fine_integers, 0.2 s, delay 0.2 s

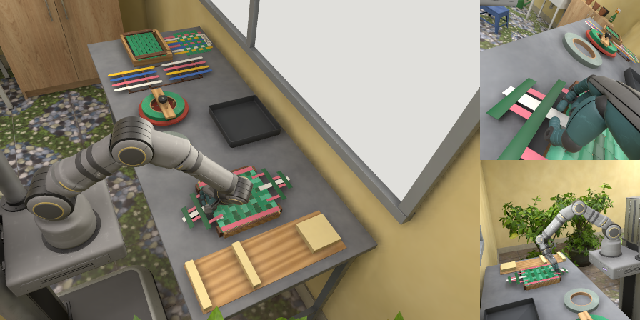R 436 -39 21, -20 -2 -98, -4 100 -1, 6, tips 15 25 91, 15 49 92, 5 37 56. Base. Camera 192 -639 945, 34 59 -73, 90 -44 7
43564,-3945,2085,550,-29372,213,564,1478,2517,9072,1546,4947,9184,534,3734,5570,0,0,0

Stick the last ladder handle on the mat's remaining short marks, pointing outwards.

43520,-3966,1938,545,-29401,178,882,1477,2256,9078,1528,5207,9199,536,3735,5582,-12,-5,1
